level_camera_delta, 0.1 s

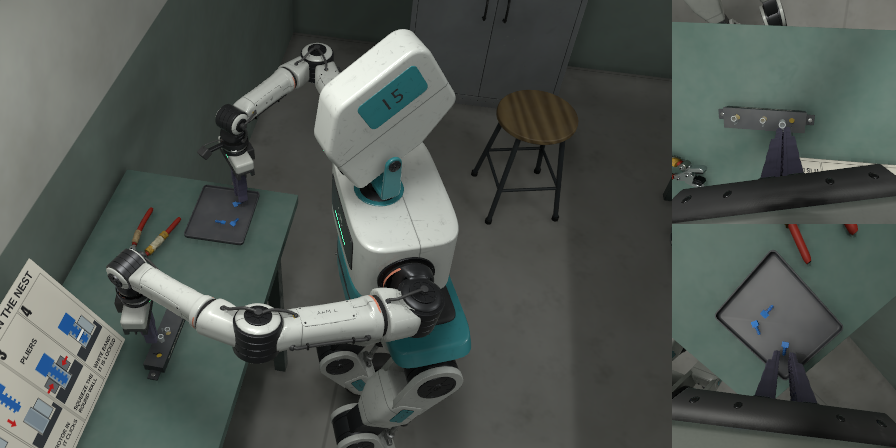R -233 1363 1314, 0 100 0, -46 0 89, 16. L -385 1329 843, -1 100 5, 2 5 -100, 1. Base. Camera 1403, 1 75 66, 100 -2 0

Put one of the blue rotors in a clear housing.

R500500500 L492511489495522499499 B500500500
